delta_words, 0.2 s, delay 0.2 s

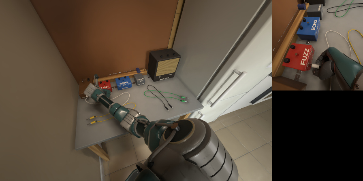R -269 639 556, -48 72 50, 88 42 23, 11, tips 15 28 124, 15 65 126, 6 43 71, -10 40 62, -21 39 58. Base. Head -46 47. Camera 684, 0 74 68, 100 0 0

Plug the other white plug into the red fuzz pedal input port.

R right 6 down 4 near 22 tipaway 1 ccw 3 close 1t500500500i500499500m500500502r500500503l500500502 B500500500
